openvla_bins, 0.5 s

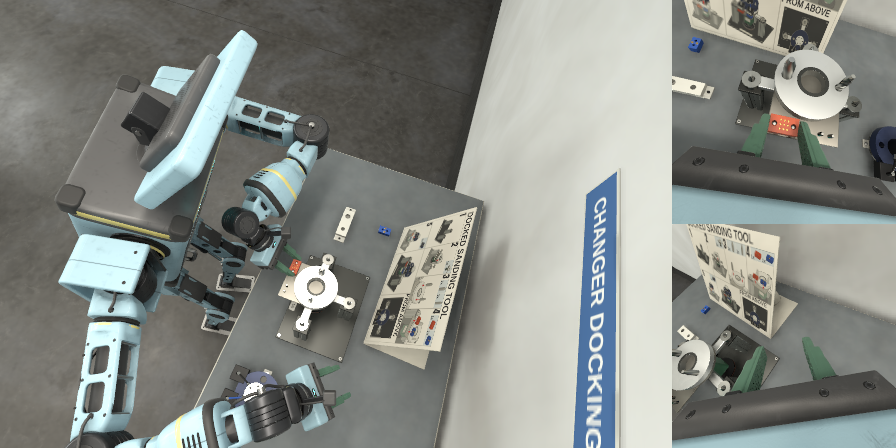R 6 351 827, 61 7 79, 40 84 -38, 50. L -119 113 1035, 54 56 63, -33 83 -45, 39. Base. Camera 1154, 8 -45 -89

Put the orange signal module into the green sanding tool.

128 128 128 128 128 128 117 128 129 128 128 128 128 115 128 128 128
